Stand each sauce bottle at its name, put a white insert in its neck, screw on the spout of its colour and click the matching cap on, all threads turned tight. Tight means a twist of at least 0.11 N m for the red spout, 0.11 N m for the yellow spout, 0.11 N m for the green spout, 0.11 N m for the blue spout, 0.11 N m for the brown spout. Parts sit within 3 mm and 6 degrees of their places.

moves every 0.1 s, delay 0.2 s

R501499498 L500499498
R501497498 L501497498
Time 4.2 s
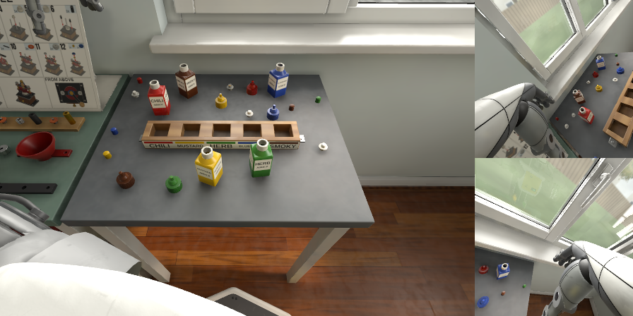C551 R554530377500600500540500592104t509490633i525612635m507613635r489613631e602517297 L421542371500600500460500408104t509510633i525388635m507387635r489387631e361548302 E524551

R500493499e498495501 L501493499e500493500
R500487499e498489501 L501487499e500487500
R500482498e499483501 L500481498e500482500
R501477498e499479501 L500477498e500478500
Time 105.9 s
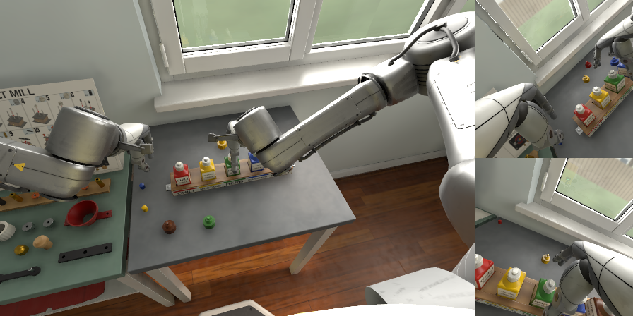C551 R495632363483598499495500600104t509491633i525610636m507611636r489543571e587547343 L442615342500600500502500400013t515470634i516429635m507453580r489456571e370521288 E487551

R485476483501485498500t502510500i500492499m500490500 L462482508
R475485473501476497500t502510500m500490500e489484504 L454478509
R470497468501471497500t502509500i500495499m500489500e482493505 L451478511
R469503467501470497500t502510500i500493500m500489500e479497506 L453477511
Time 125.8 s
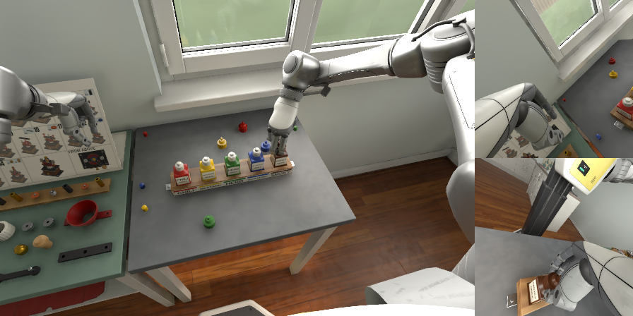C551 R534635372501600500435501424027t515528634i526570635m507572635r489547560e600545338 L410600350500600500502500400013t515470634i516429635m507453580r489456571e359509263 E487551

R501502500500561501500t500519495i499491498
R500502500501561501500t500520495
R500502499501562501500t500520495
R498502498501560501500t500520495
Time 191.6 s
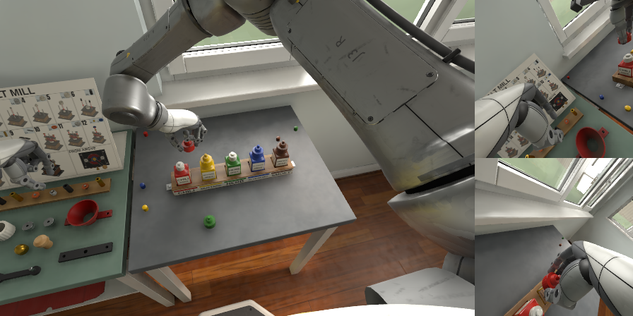C551 R463621361500600500569500573026t515530634i526572635m506573635r489546560e511516334 L384615329500600500501500400013t515470634i517429635m507453581r489456572e348521234 E487551

R490506483500453500500t500520494
R493517488500466501500t500520494
R497521493500481501500t500520494
R499514497500493501500t500520494
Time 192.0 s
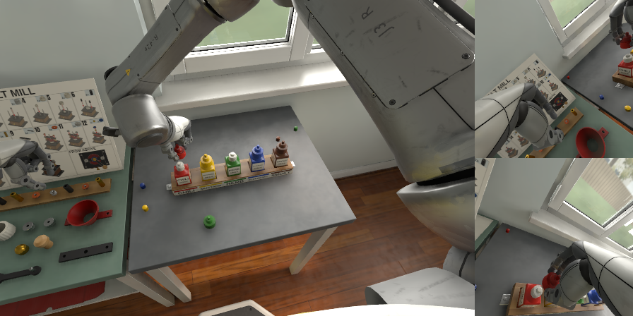C551 R458623354500600500510500600026t515530634i526572635m506572635r489546560e514510334 L384615329500600500501500400013t515470634i517429635m507453581r489456572e348521235 E487551

Rt500520494
Rt500520494
R502499499t500520494
Rt500520494
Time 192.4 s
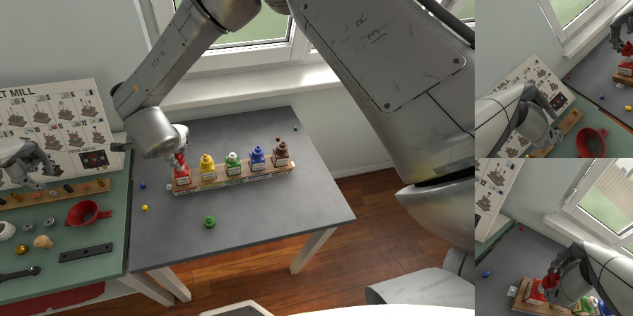C551 R457627353500600500503500600026t515530634i526572635m506572635r489546560e514512334 L384615329500600500501500400013t515470634i517429635m507453581r489456572e348521234 E487551

Rt500520494
R501503500t500520494
R501507500t500520494
R501510500t500520494
R501511499t500520494
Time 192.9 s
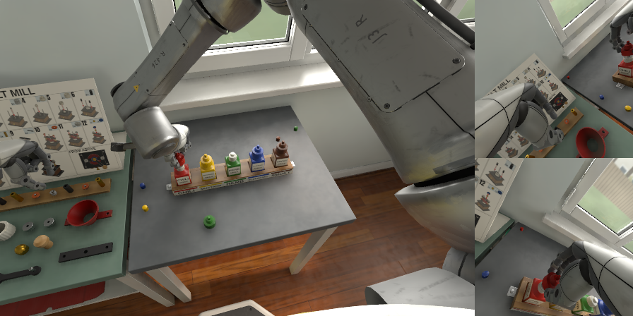C551 R457628354500600500504500600026t515530634i526572635m506572635r489546560e513513335 L384615329500600500501500400013t515470634i517429635m507453581r489456572e348521235 E487551

R501511499t500520494
R501510499500501500500t500520494
R501506500500519500500t500520494e497523505
R500502500500542500500t500520494m501490496e490532503
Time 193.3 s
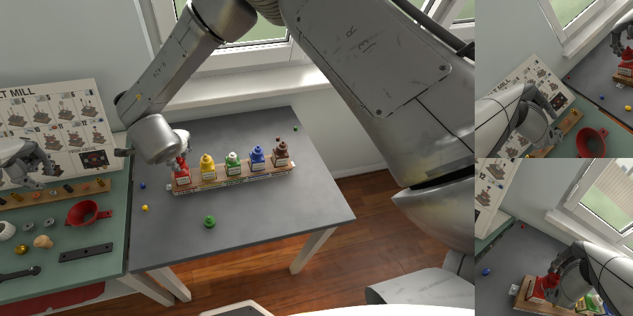C551 R457633354500600500504500600026t515530634i526572635m506572635r489546560e512517335 L384615329500600500501500400013t515470634i517429635m507453581r489456572e348521235 E487551

R501502500500556500500t500520494
R501501500500560500500t499520494
R501501500500561500500t500521494
R501501500500560500500t500521494
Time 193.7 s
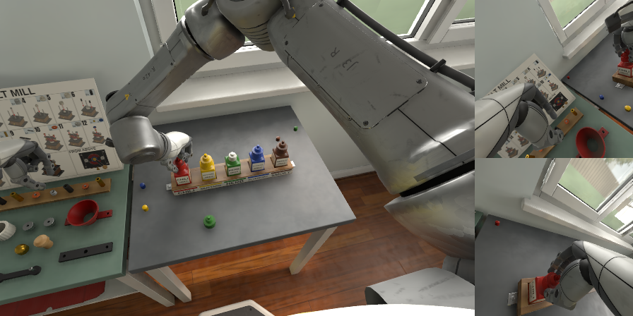C551 R457634354499600500558500582027t515529634i526571635m507572635r489546560e507529336 L384615329500600500502500400013t515470634i517429635m507453581r489456572e348521235 E487551

R501501500499560500500t500521494
R501501500499560500500t500521494e492538495
R502501500500561500500t500521494
R502501500500560500500t500521494
